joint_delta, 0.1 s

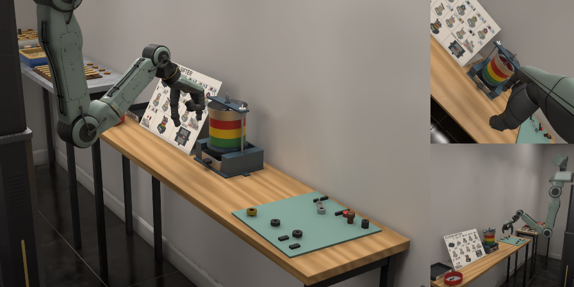R joints -11 -1 127 -5 -89 -3, 526 82 231, 1 -10 -99, 98 19 -1, 48, tips 20 11 149, 20 104 150, 8 52 89, -14 48 80. Torso joints 766. Base. Camera -581 -1855 966, 50 79 -35, 85 -53 0

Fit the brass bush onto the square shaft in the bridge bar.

R578477470507553508487t500510500i500489500m500500500r500500500 B500500500
